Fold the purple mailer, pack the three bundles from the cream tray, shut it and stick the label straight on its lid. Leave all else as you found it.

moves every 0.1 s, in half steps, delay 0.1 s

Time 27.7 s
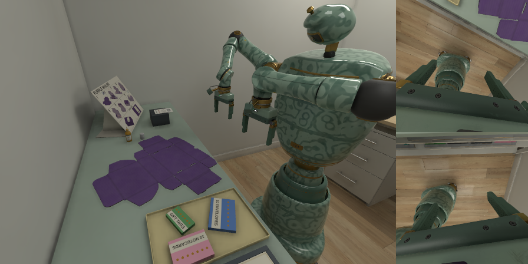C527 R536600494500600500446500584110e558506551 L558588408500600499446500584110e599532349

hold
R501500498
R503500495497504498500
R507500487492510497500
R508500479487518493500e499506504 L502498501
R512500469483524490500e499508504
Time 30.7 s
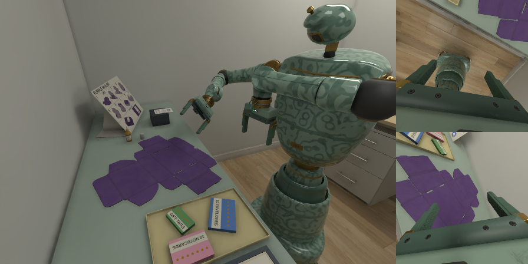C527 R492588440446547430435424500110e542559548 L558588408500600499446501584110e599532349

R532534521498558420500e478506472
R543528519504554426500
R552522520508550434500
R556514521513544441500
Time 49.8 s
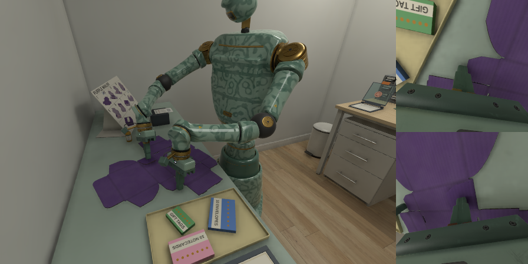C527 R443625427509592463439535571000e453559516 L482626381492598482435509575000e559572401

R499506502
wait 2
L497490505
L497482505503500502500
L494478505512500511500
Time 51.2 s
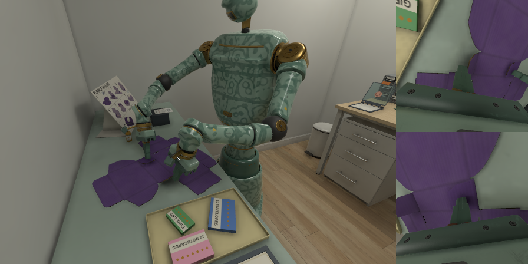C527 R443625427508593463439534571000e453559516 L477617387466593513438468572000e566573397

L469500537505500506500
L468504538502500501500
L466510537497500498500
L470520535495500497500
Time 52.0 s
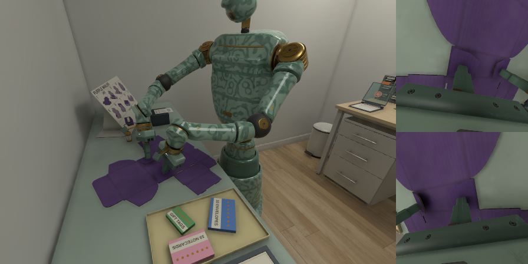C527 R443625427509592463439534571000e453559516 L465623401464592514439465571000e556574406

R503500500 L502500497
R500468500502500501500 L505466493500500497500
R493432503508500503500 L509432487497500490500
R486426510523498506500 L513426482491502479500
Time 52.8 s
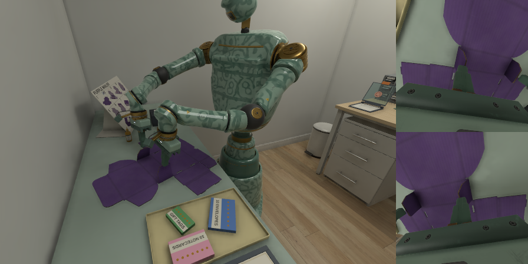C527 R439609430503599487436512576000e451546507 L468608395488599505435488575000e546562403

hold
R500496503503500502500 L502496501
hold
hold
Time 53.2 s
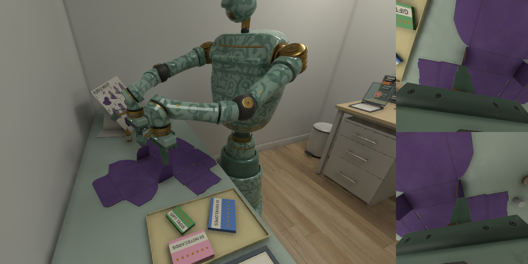C527 R436606431500600499435500576000e453543502 L469605393500600500434500575000e541556405

R498514503500500500530 L499512502500502500530
R497532505 L497532505
R499558504 L499558504
R500572503 L502572501
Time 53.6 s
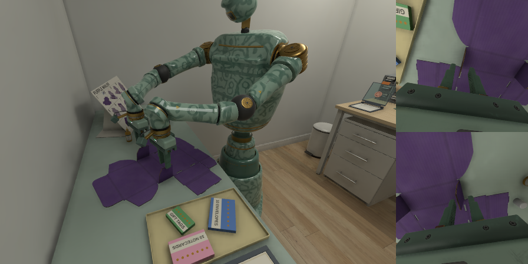C527 R436610432499600500435500576030e454544501 L469609394500600500435500576030e540557407

R500548500 L502548501499500502500
R500514500 L500514500
hold
L502500501
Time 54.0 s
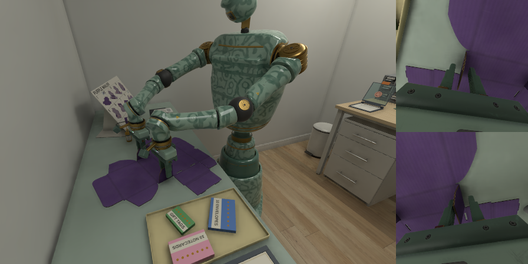C527 R436620432500600500435500576030e457549499 L469619394500600500435500576030e540559409

R502500501500500500470 L502500501500500500470
hold
hold
R499498502
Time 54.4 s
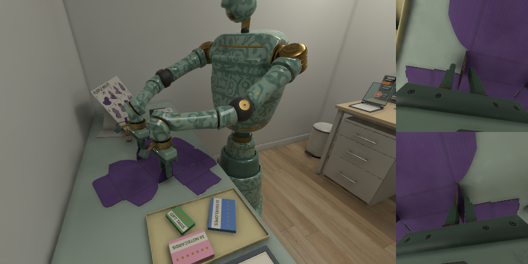C527 R436620432500600500435500576002e457550500 L469619394500600500435500576030e540559409

hold
hold
R498498503499500504500 L502500497496500502500
R501496506488500516500 L506496499485500514500
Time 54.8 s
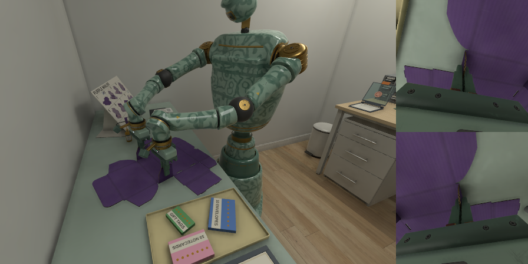C527 R436620432500600499435501576002e457550500 L468619394499600500435499576002e540559409

R506492509477500528500 L510490503474500526500
R510490514472500536500 L515490506468500534500
R511490515468500538500e470504572 L515490506465500539500
R513492517466500540500 L517490507462500539500
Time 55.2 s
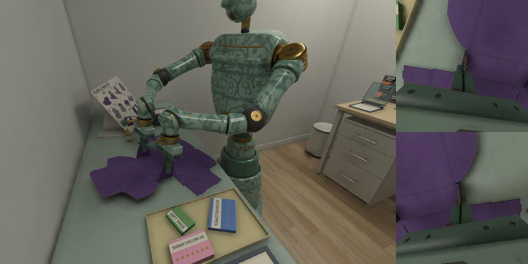C527 R437618433481597484436500577002e450551512 L470617395481597485435499576002e553569404

R514494518465500542500 L519490508462500539500
R516496516468498541500 L517492507462500539500
R514496515470500538500 L516494509464498536500e556524498
R511498513479500526500 L511496505474498526500
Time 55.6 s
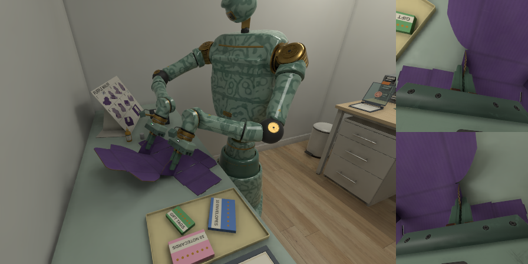C527 R441616435454579460435501576002e448555525 L473615398454580462435499576002e569579402

L506498502488500513500
R500502503499500504500
hold
R499502502502500501518 L501498496497498500518
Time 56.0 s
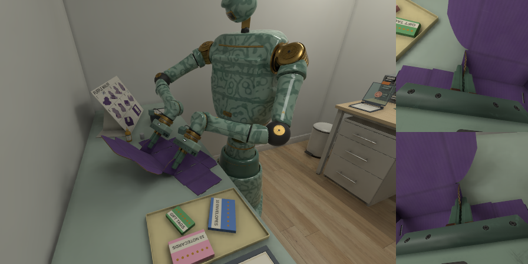C527 R442615437445569453435501576002e450559528 L475615399445570454435499576002e574580401

R496502499507500493500 L497498493503498492500
R491502496517500483500 L492498494514500483500
R490500490522500476500 L490500493522500476500
R491502491524500473500 L491502491524500473500
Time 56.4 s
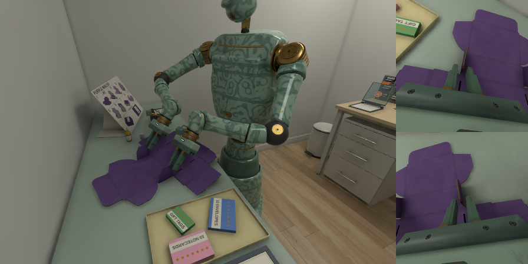C527 R441616436450575458436500576020e449557527 L474615398450575457435500576020e571579401

R497482498523500472500e489460470 L496482499524500473500
R505454506523500472500 L506454509524500473500
R520444534523500475500 L525444527523500475500e470474493
R535452572521500478500 L547452551521500478500
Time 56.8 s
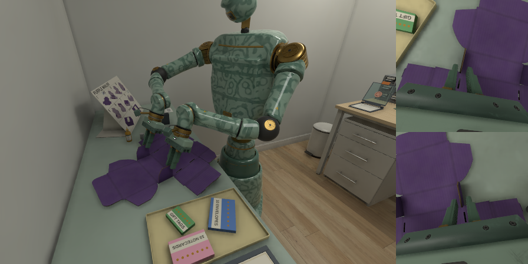C527 R440612436467590472435500576020e447548521 L473611398467590472435500576020e562574401

R541474598518502481500 L558472571517500483500
R545498606519502484500 L558494581518500486500
R546516604521500488500 L553510584520500490500
R544526603520500490500 L548520584519500494500
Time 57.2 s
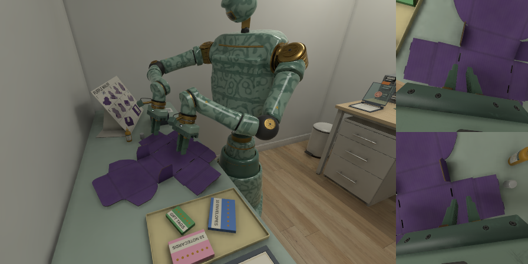C527 R449606454481597485436499576020e443542532 L484604412480597486435497576020e562574401

R544530603519502491500 L548528584520500497500
R546532604517502493500 L547534585520502497500
R537538576513502495500 L537550566515502496500
R517548532 L523574536508500496500e532540538
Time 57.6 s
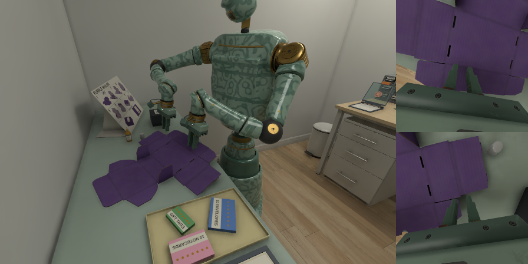C527 R459612477487599498435493576020e442543544 L495610430483598501436488576020e568580404

R505540506504500498500 L511576515504500498500
R503518500 L504558505
L502532501
hold
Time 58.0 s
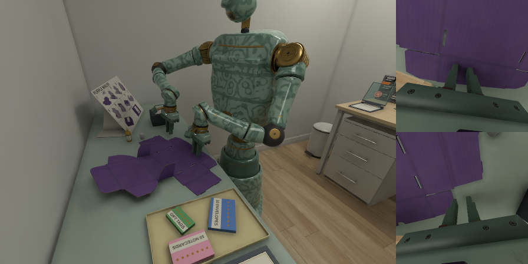C527 R461620480489599502436492576020e443546545 L497625435485599505436486576020e574587410

L502510501
hold
R500498500500500500480
hold
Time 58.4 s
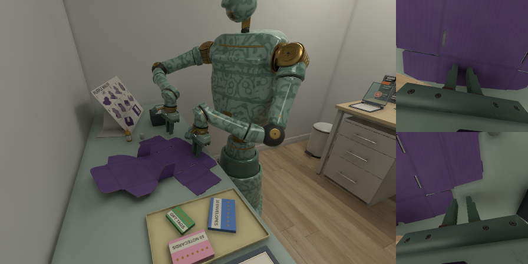C527 R461620481489599502436492576020e443546545 L497625435484599504436486576020e574587411

hold
hold
hold
R502512501
R504534501500502500500
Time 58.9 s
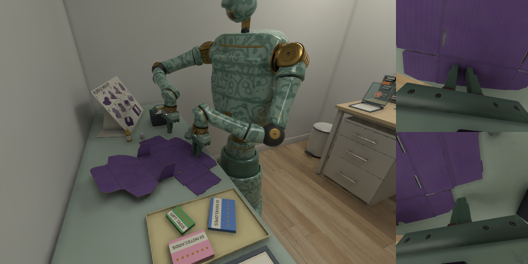C527 R461619481489599502436492576000e443546545 L497625435484599504436487576020e574587411

R506540499
R504530498
R504516498
R502504497
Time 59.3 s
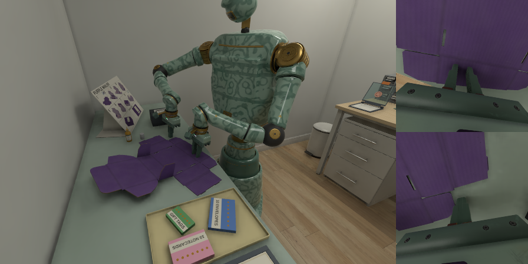C527 R462627480489599502436492577000e445550544 L497625435484599504436487576020e574587411

R507502490
R514502483
R514502483
hold
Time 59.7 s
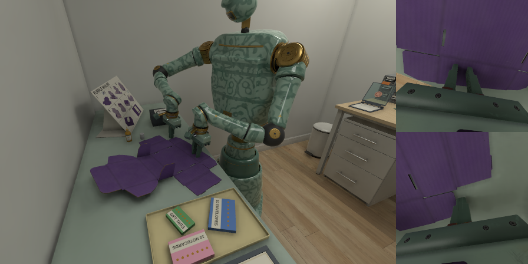C527 R463627479489599502436491577000e445551542 L497625435484599504436487576020e574587411

hold
R505500493
R505492493
R506484492497500498500
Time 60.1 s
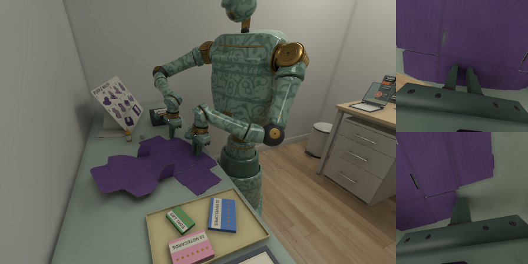C527 R464627479489599503436490577000e445551541 L497625435484599504436487576020e574587411

R509478491487500491500
R511476488477500481500 L502508501
R512478487471500475500
R514480483470500473500
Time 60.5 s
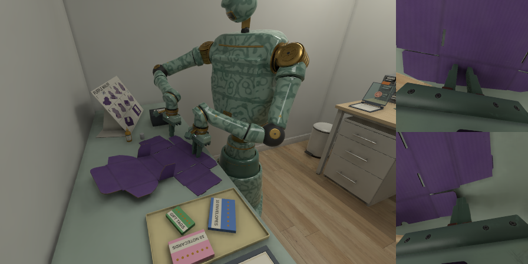C527 R464623478495600495436501577000e445549546 L498625435485599504436487576020e574587410

R520482480469500475500
R524486473472500477500
R530494465478500479500
R536500460483500483500
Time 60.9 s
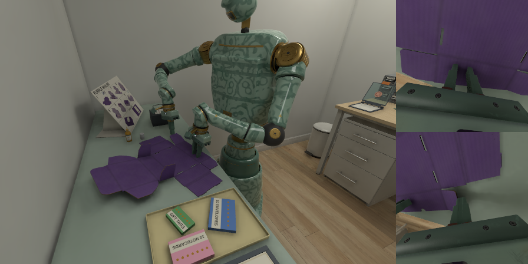C527 R466619475511596474438527574000e446549557 L498625435485599503436487576021e574587410

R543506454488500489500
R533502457
R532504462
R532510462502500501500
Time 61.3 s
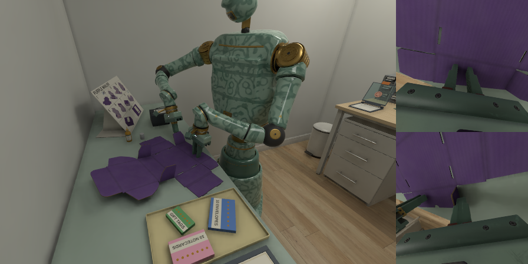C527 R474619466519592466441538571000e447552553 L498625435485599504436487576020e574587410

R530520465505500503500
R524526470504500505500e505514452
R514524483503500502500e504510471
R503520495
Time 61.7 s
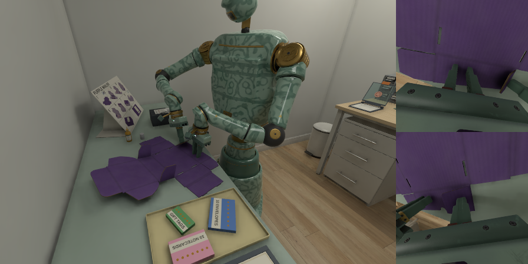C527 R480623458516593468440535572000e448557542 L498625435485599504436487576020e574587410

R499514502
L502504501
L517480483498500499500
L538458461495502494500
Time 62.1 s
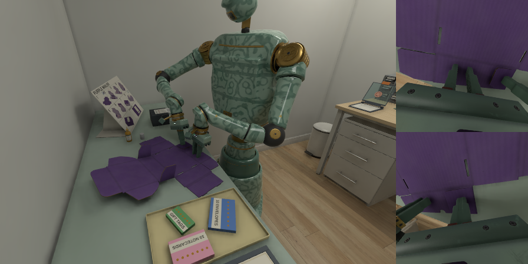C527 R481625457516594469440535572000e448558541 L498625434485599504436487576020e574587410

L560464437488502489500
L574486420484500484500
L579498414483500483500e554474452
L575500419484500484500e554476460
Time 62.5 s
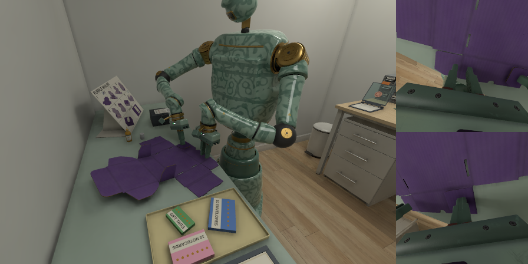C527 R481625457517593469440535572000e448558541 L510619422492600496436498577020e581582400

L548500451491500489500e533484474
L517498483e509494491
hold
hold
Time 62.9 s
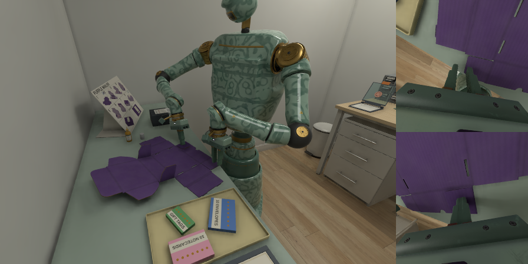C527 R481625457517594469440535572000e448558541 L520620411500599489436508577020e588579395

L500500500500500500480
L500500500
hold
hold
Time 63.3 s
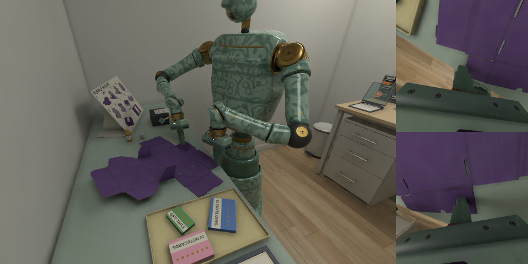C527 R481625457517594469440535572000e448558541 L520620411500599489436508577000e588579395

L501502498
L507516490498498499500
L512532484
L507532490
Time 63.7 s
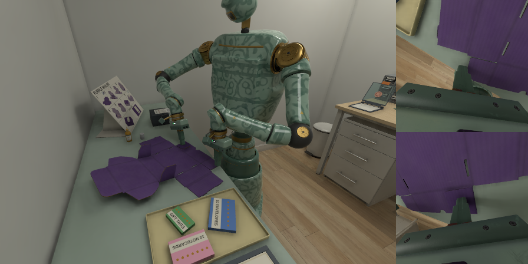C527 R481625457517594469440535572000e448558541 L521622409500599488436509576000e589579395

L501522498
L499510504
L495502507
L489498512
